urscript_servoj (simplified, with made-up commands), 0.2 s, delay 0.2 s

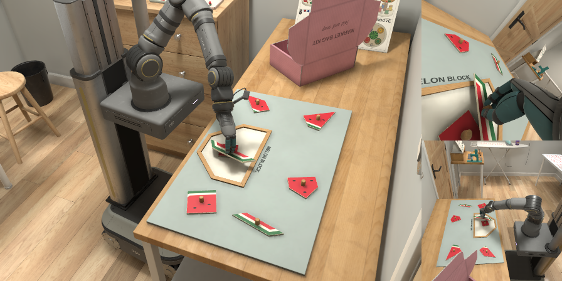R joints -61 37 -76 125 22 20 33, 453 -111 61, 0 1 -100, 57 -82 -1, 5, tips 13 30 104, 18 48 105, 3 48 105. Torso joints 465. Base. Camera 916 -922 884, -42 64 -65, 86 51 -5
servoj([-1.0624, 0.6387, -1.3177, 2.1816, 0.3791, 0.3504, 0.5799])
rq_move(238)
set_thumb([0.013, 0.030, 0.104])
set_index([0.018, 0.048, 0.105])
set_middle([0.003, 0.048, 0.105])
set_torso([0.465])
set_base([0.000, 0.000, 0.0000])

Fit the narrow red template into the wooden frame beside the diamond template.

servoj([-1.0396, 0.9577, -1.3949, 2.1226, 0.4952, 0.6714, 0.9964])
rq_move(255)
set_thumb([0.013, 0.036, 0.103])
set_index([0.017, 0.044, 0.104])
set_middle([0.003, 0.044, 0.104])
set_base([0.000, 0.000, 0.0001])
